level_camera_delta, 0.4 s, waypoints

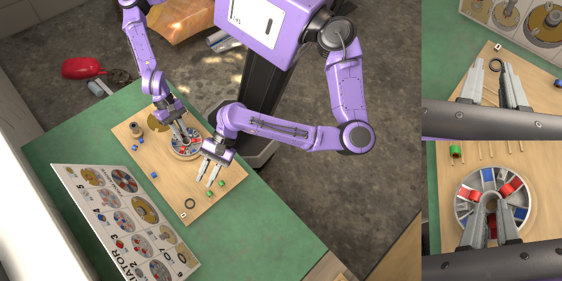R -60 874 461, 43 76 -50, -76 0 -65, 18. L 20 804 272, -36 64 -67, -88 0 47, 25. Base. Camera 1714, 4 89 45, 100 -5 0

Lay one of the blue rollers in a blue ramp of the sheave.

R491479490498501499500 L500500500 B500500500
